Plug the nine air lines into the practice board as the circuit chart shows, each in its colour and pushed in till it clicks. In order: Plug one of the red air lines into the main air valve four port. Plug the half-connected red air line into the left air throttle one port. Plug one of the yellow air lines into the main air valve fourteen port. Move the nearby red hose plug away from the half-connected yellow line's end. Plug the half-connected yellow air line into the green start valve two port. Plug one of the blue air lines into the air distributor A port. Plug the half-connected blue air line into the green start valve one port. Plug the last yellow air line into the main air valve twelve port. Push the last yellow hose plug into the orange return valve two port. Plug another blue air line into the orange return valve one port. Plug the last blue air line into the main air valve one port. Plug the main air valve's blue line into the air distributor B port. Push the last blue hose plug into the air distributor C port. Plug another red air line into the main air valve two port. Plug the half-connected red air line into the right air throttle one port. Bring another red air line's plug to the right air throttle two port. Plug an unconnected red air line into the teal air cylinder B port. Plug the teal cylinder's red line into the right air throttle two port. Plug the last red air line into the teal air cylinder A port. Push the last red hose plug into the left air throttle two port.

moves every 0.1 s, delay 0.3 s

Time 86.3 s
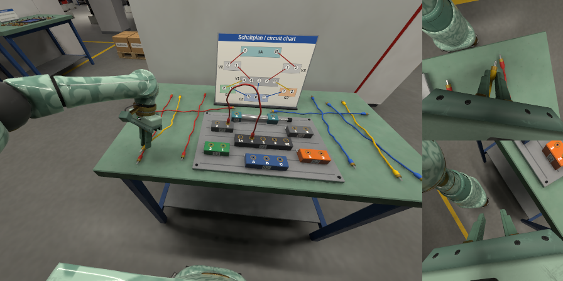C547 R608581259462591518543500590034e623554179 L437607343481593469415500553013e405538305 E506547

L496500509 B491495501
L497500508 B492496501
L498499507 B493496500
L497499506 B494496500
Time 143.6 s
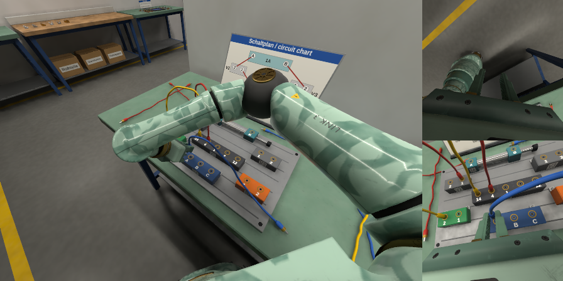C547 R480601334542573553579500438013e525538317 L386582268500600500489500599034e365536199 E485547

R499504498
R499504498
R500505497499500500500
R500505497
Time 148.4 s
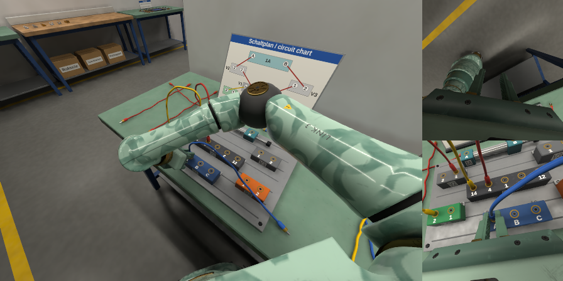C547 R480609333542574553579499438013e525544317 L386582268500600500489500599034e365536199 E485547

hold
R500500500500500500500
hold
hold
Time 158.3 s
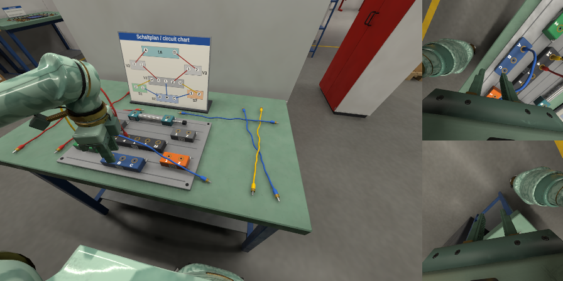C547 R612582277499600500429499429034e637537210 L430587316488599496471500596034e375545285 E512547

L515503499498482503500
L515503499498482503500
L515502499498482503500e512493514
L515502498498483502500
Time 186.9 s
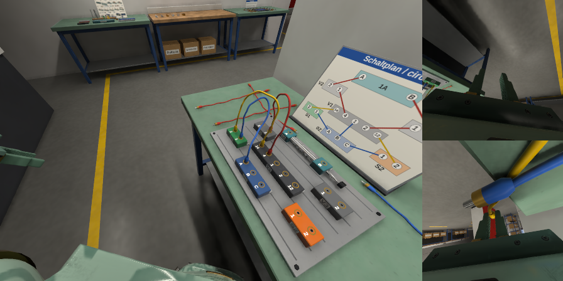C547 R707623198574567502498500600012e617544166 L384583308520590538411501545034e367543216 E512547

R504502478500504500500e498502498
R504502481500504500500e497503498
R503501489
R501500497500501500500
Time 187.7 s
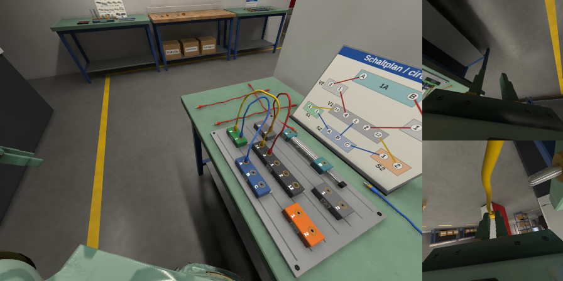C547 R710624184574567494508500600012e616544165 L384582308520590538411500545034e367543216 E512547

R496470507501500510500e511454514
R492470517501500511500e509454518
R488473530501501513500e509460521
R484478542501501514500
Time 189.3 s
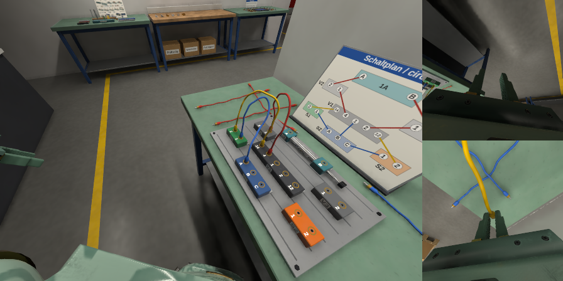C547 R682590243509600499512500599012e630518191 L384582308520590538411500545034e367543216 E512547

R463500540501496510500
R462500539501496510500
R461500539501496510500
R462500539501496510500
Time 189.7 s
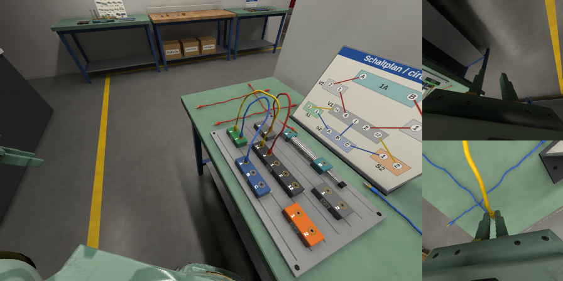C547 R666589262491600500507500600012e634524199 L384582308520590538411500545034e367543216 E512547

R462500539501496510500
R462500540500497510500
R462500540500497510500e500535538
R462500539500496510500
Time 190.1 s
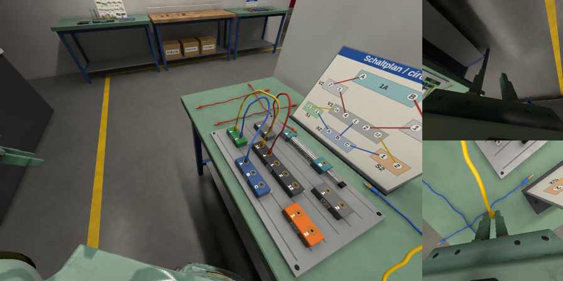C547 R648589279476597500501500600012e637538210 L384582308520590538411500545034e367543216 E512547

R461500538500496510500
R460501536500496510500
R457501531500495510500
R454503526500494509500
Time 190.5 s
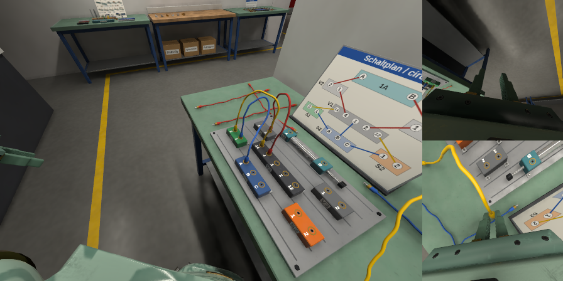C547 R631589296461592498496501600012e636551228 L384582308520590538411500545034e367543216 E512547

R451505518500493508500
R448506511499492507500
R447508504499491507500
R447508499499490506500
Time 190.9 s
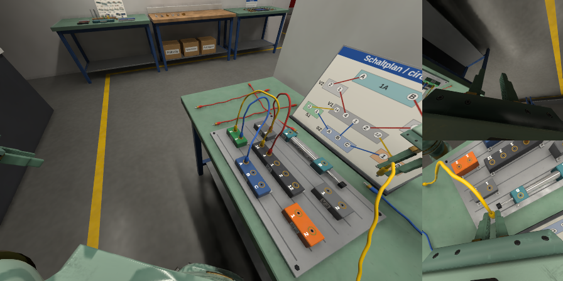C547 R610591308449586493487500599012e632557241 L384582308520590538411500545034e367543216 E512547

R447508498499490506500
R448509498498490505500
R450511498498491505500
R455512498499492505500e483520516
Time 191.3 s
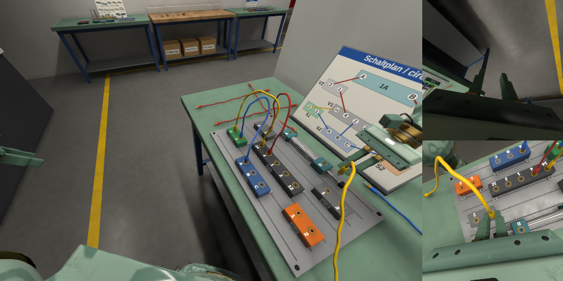C547 R586595308443581484472500596012e628563247 L384582308520590538411500545034e367543216 E512547

R472515498499495503500
R488517499500498501500
R497511500
hold
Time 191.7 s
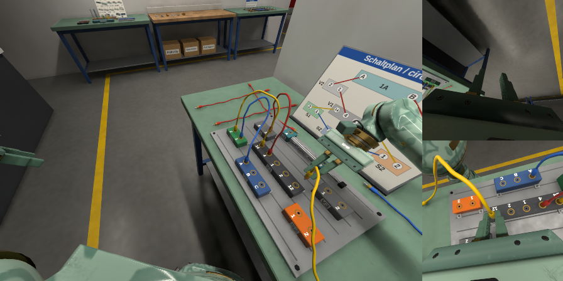C547 R568600307441577475461500592012e621571253 L384583308520590538411501545034e368543216 E512547

R501500500500500500500
hold
hold
R500500500
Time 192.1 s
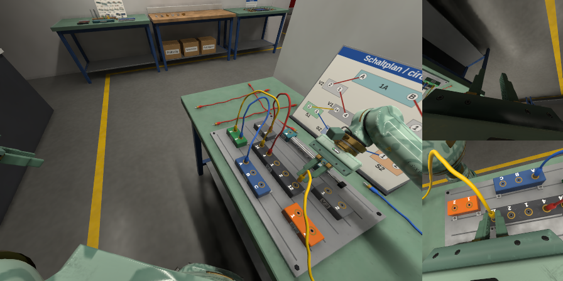C547 R567603308441577475461500592012e620573253 L384582308520590538411501545034e367543216 E512547

R500502500
R500504500499500501500
R501504500
R501504500
R501504500
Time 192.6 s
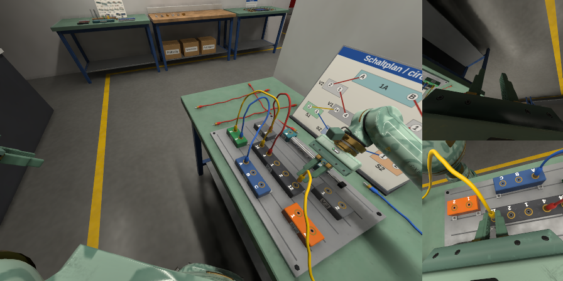C547 R567604308441576475461500592012e620573253 L384582308520590538411501545034e367543216 E512547

R500504500
R500504500
R500504500
R500504500
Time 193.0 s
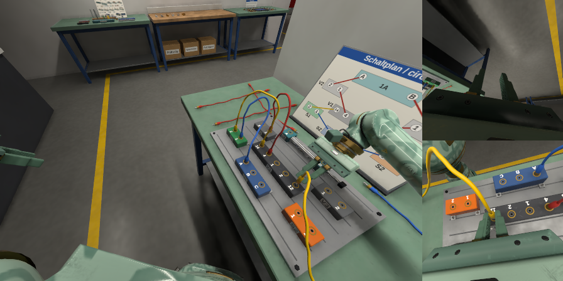C547 R567606308440576474461500592012e619574253 L384582308520590538411500545034e367543216 E512547

R500504500
R500505500
R500506500
hold
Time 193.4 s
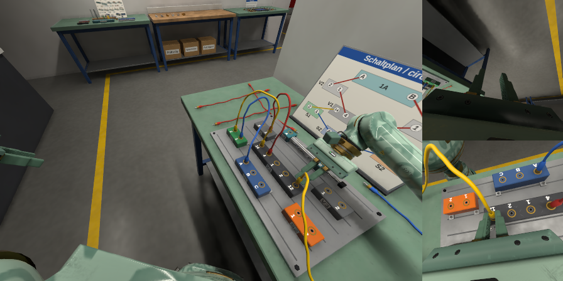C547 R567608308440576474461500592012e619575253 L384582308520590538411500545034e367543216 E512547

hold
R501505501
R501509501
R501511501
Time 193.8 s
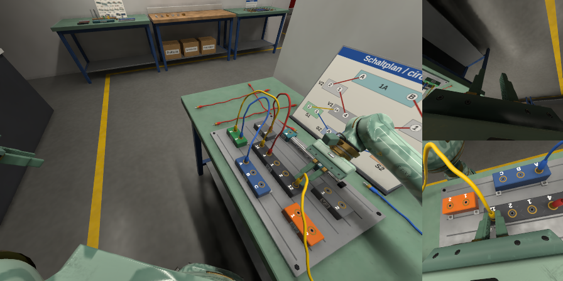C547 R567609308440575474460501592012e619575253 L384582308520590538411500545034e368543216 E512547

R500511501
R500514501
R500516501
hold
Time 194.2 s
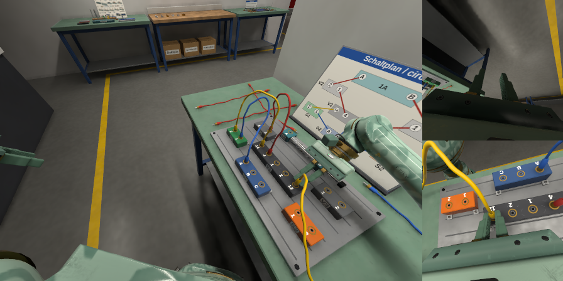C547 R567611308439575474460500592012e618576254 L384583308520590538411500545034e368543216 E512547

hold
R500509500
R500505500
R500502501
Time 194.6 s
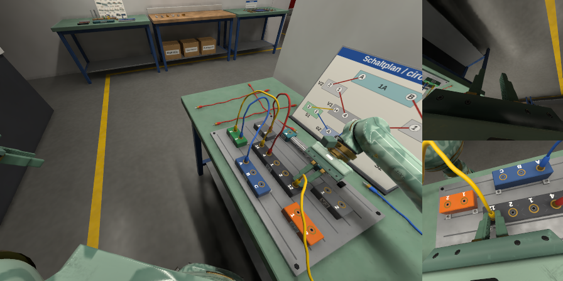C547 R567612308439574473460500592012e618577254 L384583308520590538411500545034e368543217 E512547

R500499501
R500498501
hold
hold
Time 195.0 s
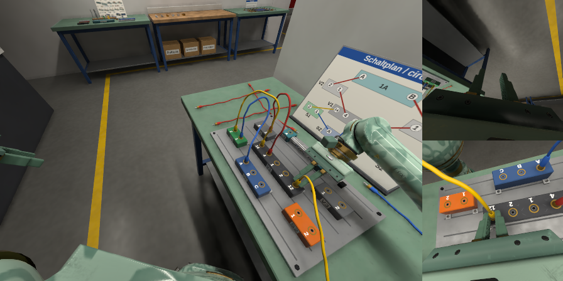C547 R567611308440575474460500592012e618576253 L384582308520590538411500545034e367543216 E512547

hold
hold
R500498501500501500500
R500500500500500500500
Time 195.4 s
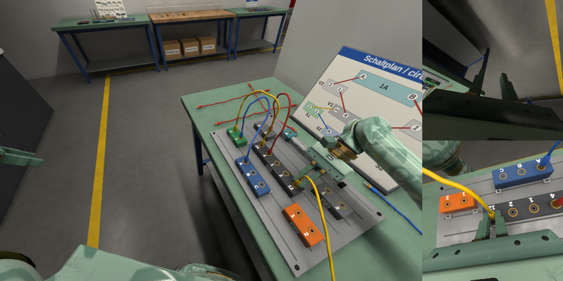C547 R567611308440576474460500592012e618576253 L384582308520590538411500545034e367543216 E512547

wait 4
R500500500500500500515
hold
hold
hold
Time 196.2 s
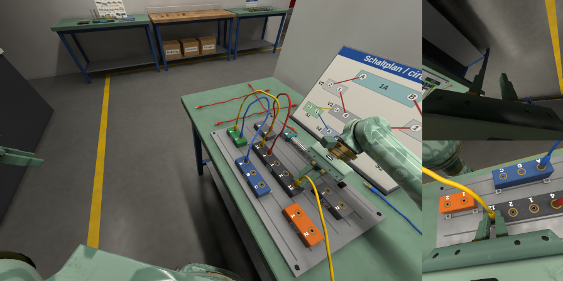C547 R567612308440576474460501592012e618576253 L384582308520590538411500545034e367543216 E512547

R504495501
R512487505500501500500
R518483508500501500505
R520483508
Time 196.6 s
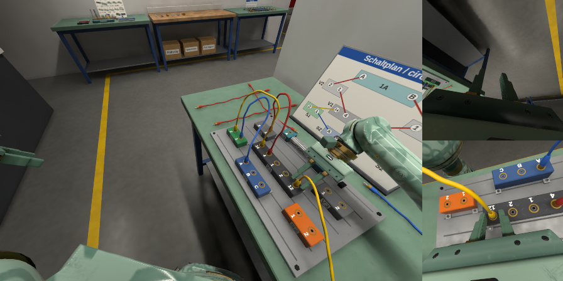C547 R567611308440576474460501592027e619576253 L384582308520590538411500545034e367543216 E512547

R516486506
R507493502
hold
hold
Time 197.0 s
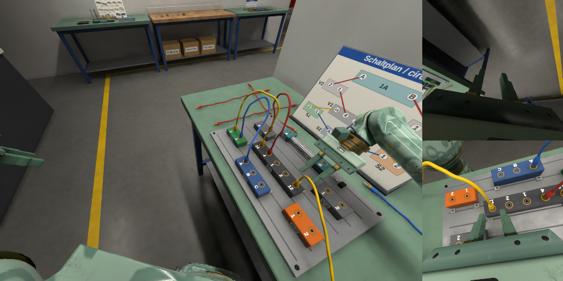C547 R575604311440576474461501592032e621570255 L384582308520590538411500545034e367543216 E512547

R500500500
hold
hold
hold
B500500495
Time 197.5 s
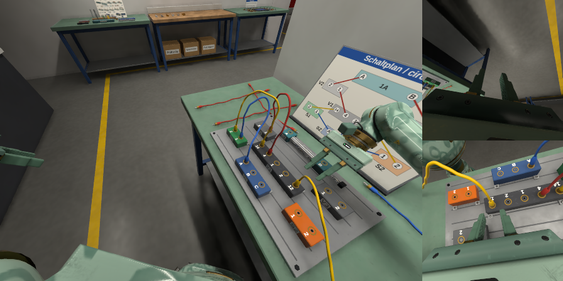C547 R576604311440576474461501592032e621570255 L384582308520590538411500545034e367543216 E512547

B500500485
B500499474
B499499464
B499499454
B499499445
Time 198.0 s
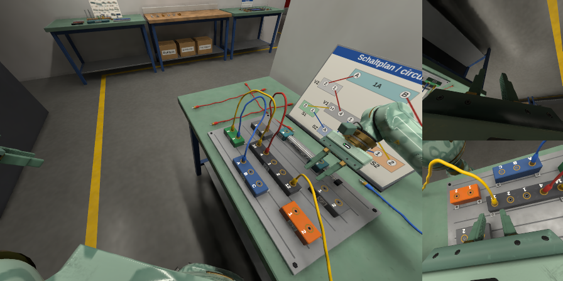C547 R576604311440576474461501592032e621570255 L384583308520590538411501545034e368543216 E512547

B499498438
B499498432
B499498427
B499498424
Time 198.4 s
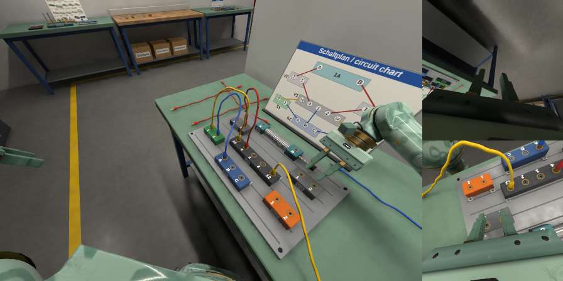C547 R576604311440576474461501592032e621570255 L384583308520590538411501545034e368543216 E512547

B499498424
B499498425
B499498427
B499499430
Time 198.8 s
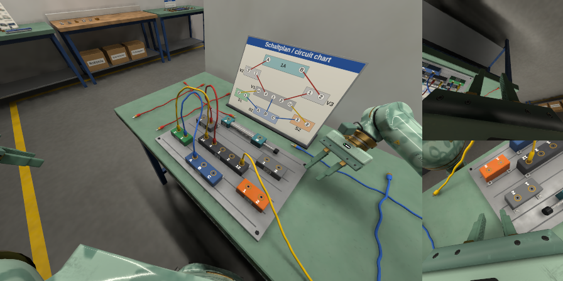C547 R576604311440576474461501592032e621570255 L384582308520590538411501545034e367543216 E512547

B499499436
B499498443
B499498452
B499499461
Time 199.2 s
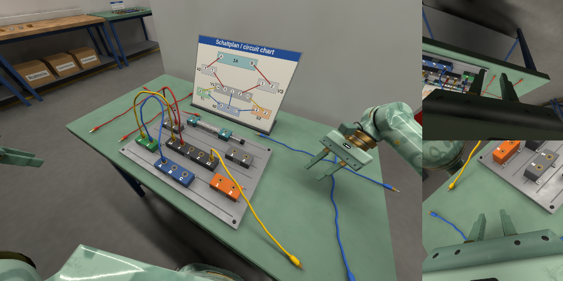C547 R576604311440576474461501592032e621570255 L384582308520590538411501545034e367543216 E512547

B499500471
B500500482
hold
hold
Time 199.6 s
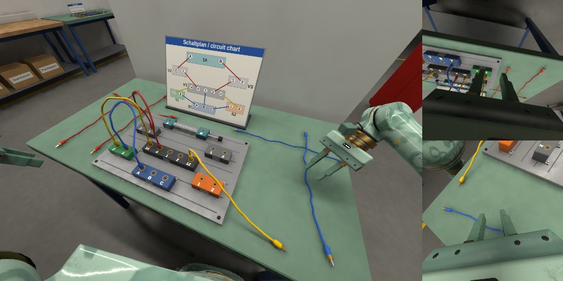C547 R576604311440576474461501592032e621570255 L384582308520590538411500545034e367543216 E512547

hold
hold
hold
hold
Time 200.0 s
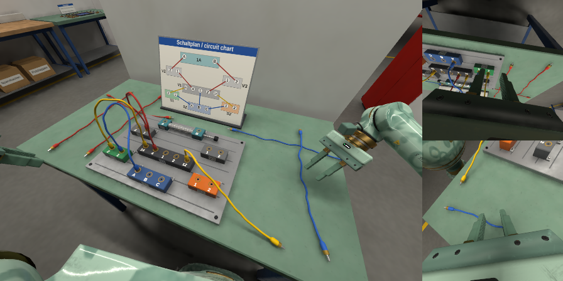C547 R576604311440576474461501592032e621570255 L384582308520590538411500545034e367543216 E512547

R495495503501503497500
R489490506503506493500
R484486508504508489500
R481485509504509487500
R480487511504510486500
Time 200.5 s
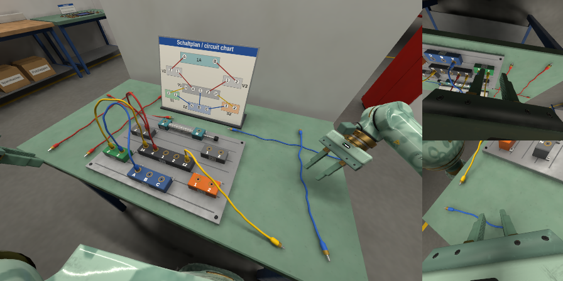C547 R574602312442578477464501593032e621569255 L384582308520590538411500545034e367543216 E512547

R479489511504511486500
R479495507503511486500
R480500501502510486500
R484503493502510486500
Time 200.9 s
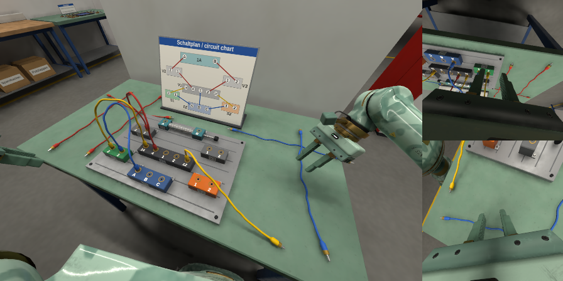C547 R566596317457590489478501597032e619565261 L384582308520590538411500545034e367543216 E512547

R487504485502511486500
R489504479501511486500
R491505476500510486500
R491505474499510486500
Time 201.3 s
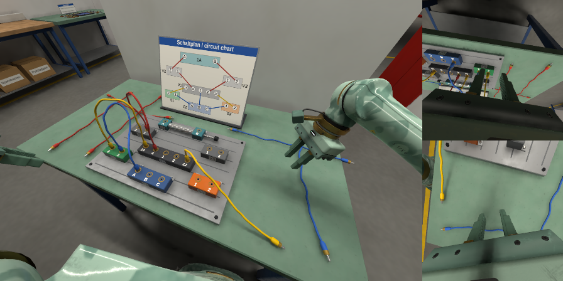C547 R558596316476597498494500600032e617561265 L384582308520590538411500545034e368543216 E512547

R491505472498510486500e493485514
R492505471497511486500e489484517
R493505471497511486500
R492504471497511486500
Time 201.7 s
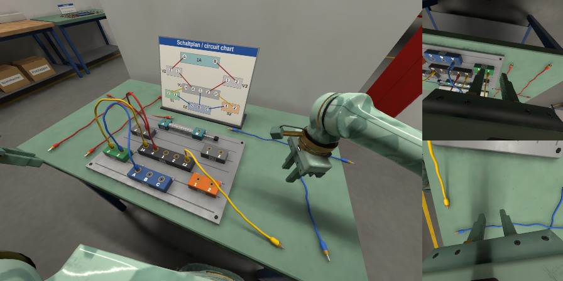C547 R553599305498600501510500600032e616555270 L384582308520590538411500545034e367543216 E512547

R492504470496511486500
R492504469495511487500
R491503469495510487500
R491503470494510487500e469485521
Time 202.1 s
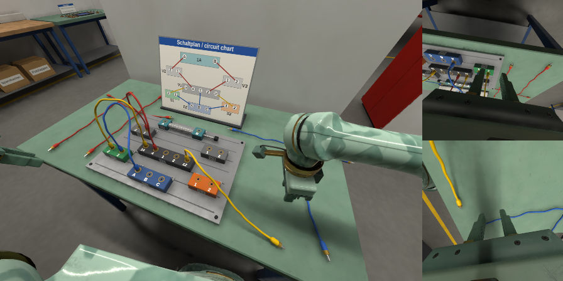C547 R550601292520598495526499597032e608545279 L384582308520590538411500545034e367543216 E512547

R492506470494511487500e469492518
R492515472494510488500e471501516
R493523477495508491500e475515511
R495525486497505495500
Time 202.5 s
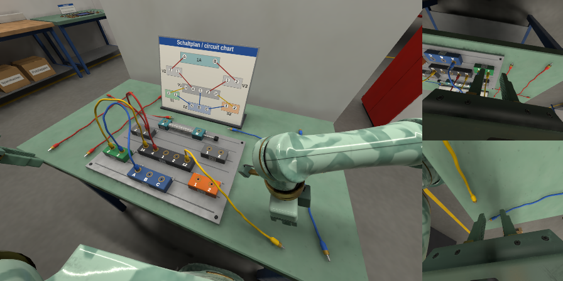C547 R546603278538591483540500592032e595538288 L384582308520590538411500545034e368543216 E512547

R498522495
R500513499
hold
hold
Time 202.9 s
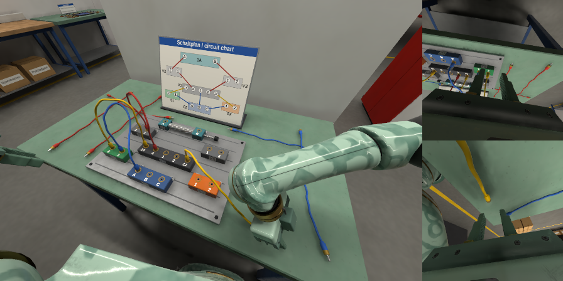C547 R544613270547585474549500587032e587545291 L384583308520590538411501545034e368543216 E512547

R500500499500500500500
hold
R499502500
R498504500500499501500
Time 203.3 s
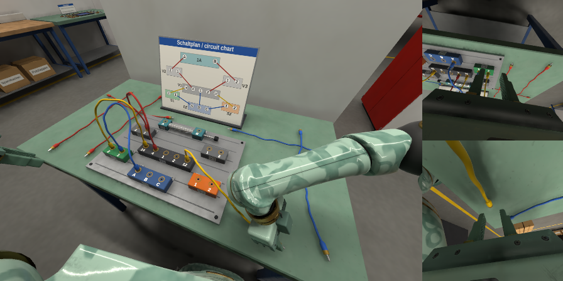C547 R544615270547585474549500587032e588546291 L384583308520590538411501545034e368543216 E512547

R498505500
R499505500501499501500
R499505500501499501500
R498505500501499501500
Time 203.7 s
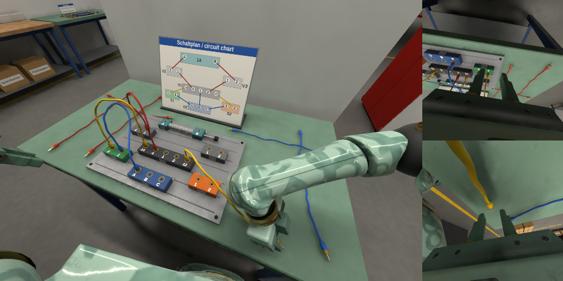C547 R543616270546585474548500588032e587548291 L384583308520590538411501545034e367543216 E512547

R498505500500499501500
R499505500500499501500
R500505500
R500505500
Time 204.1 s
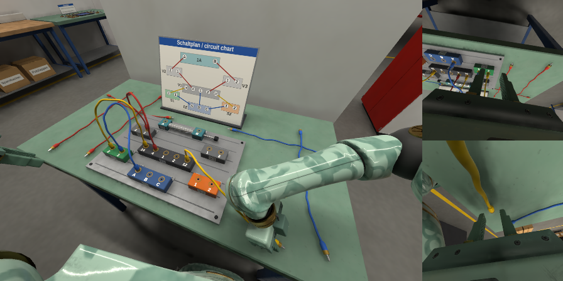C547 R542619270545586476547500588032e587550291 L384583308520590538411501545034e368543216 E512547

R500505500
R500505500
R500505500
R500506500
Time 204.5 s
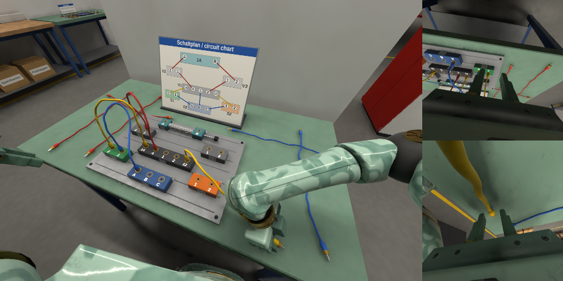C547 R542621270545586476547500588032e587552290 L384583308520590538411501545034e368543216 E512547

R500506500e501509498
R500505499
R500505500
R500500500
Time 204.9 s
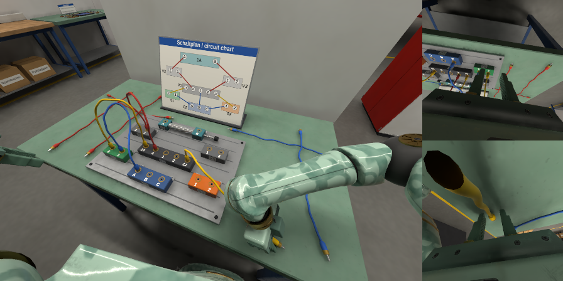C547 R542624270545586476547500588032e587555290 L384582308520590538411500545034e368543216 E512547

hold
hold
hold
hold
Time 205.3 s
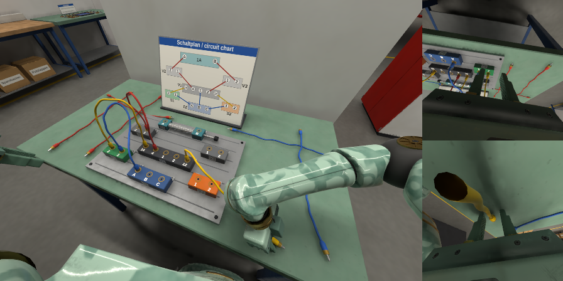C547 R542624270545586476547501589032e587555290 L384582308520590538411501545034e367543216 E512547

hold
R501500500501500500468
hold
R501500500500500500500
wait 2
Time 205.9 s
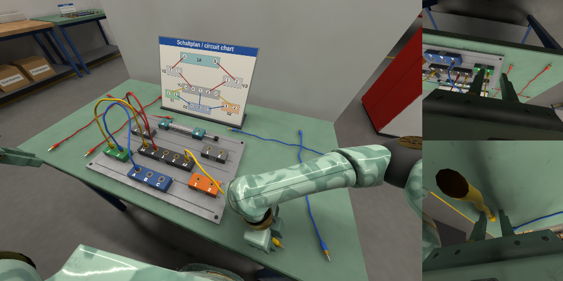C547 R542624270545586477547500589013e587555290 L384582308520590538411501545034e368543216 E512547

hold
R500489499501500502500
R498477500502500504500
R494470502504500507500
R490469503505500509500
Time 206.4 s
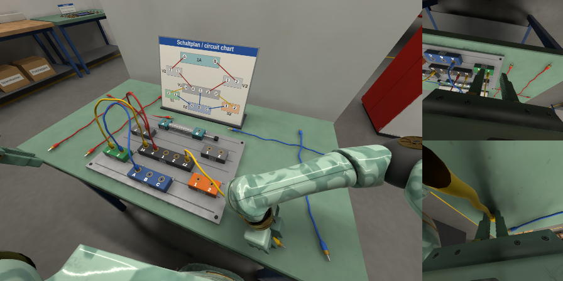C547 R542623270545586476547500588013e588553290 L384582308520590538411501545034e368543216 E512547

R483472507506499512500e509489497
R477477511508498515500
R475480512508498516500
R474480512508498516500
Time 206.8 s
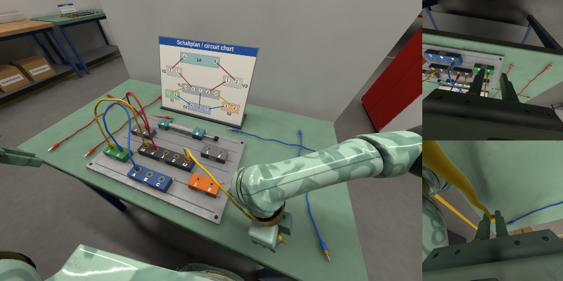C547 R539610272533593483546500589013e592545289 L384582308520590538411501545034e367543216 E512547

R473481513508499516500
R474482514508499516500e503510497
R475483516508498516500e503516496
R475486517508498516500
